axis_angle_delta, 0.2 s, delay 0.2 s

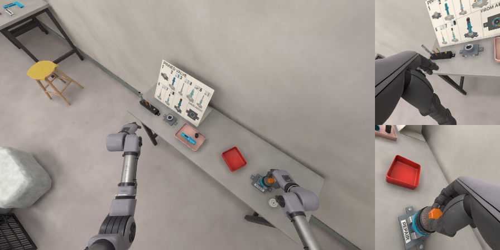R 330 -448 136, -1 0 -100, 100 2 -1, 19, tips 16 29 124, 22 62 125, 5 64 125, -12 42 57, -28 39 51. L 571 263 217, 0 0 -100, -100 0 0, 96, tips 15 12 123, 26 -105 124, 5 -106 125, -16 -106 122, -40 -102 103. Base. Camera 223 -2 1034, 45 -2 -89, -4 -100 0

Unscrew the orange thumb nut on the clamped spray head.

right position: -0.1 -0.3 0.0; rotation: 0.00 0.01 1.00 41.4; gripper: 0.4; thumb: 0.0 2.4 -0.9; index: -0.1 -0.9 -0.3; middle: 0.0 -1.2 -0.5; ring: 0.0 0.0 0.0; little: 0.0 0.0 0.0
left position: 0.0 -0.1 0.0
base: 0.0 0.0 0.0
